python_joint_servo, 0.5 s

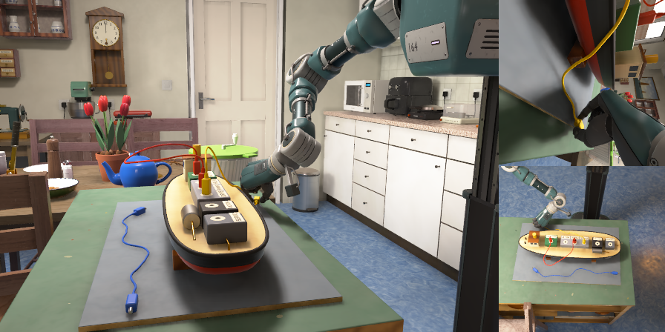R joints 46 58 -103 118 0 -98 79, 361 -316 843, -11 -65 -75, 99 -17 0, 5, tips 15 32 125, 15 61 126, 7 43 74, -10 41 66, -22 39 59. Torso joints 805. Camera 496 734 1136, -11 -98 -19, -99 11 0
arm.servo_j([0.800, 1.012, -1.793, 2.061, 0.003, -1.716, 1.382])
arm.gripper.move(0.005)
arm.move_thumb(0.015, 0.032, 0.125)
arm.move_index(0.015, 0.061, 0.126)
arm.move_middle(0.007, 0.043, 0.074)
arm.move_ring(-0.010, 0.041, 0.066)
arm.move_little(-0.022, 0.039, 0.059)
torso.move(0.805)

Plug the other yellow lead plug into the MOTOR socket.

arm.servo_j([0.810, 1.047, -1.757, 2.128, 0.021, -1.715, 1.411])
arm.gripper.move(0.000)
arm.move_thumb(0.017, 0.057, 0.116)
arm.move_index(0.020, 0.035, 0.116)
arm.move_middle(0.007, 0.043, 0.072)
arm.move_ring(-0.010, 0.041, 0.064)
arm.move_little(-0.021, 0.039, 0.056)
